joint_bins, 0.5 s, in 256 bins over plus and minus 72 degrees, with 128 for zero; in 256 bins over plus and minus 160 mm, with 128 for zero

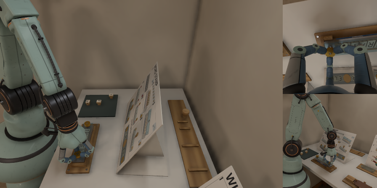R joints 45 -2 145 14 31 -102, 170 -188 51, 0 0 -100, 71 70 0, 20, tips 0 -17 131, 16 9 132, -15 8 132. Torso joints 222. Base. Camera 331 -625 618, 14 81 -58, 99 -16 1

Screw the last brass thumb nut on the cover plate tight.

128 128 128 128 128 226 9 128 132 125 124 125 123 132 126 123 128 128 128 128
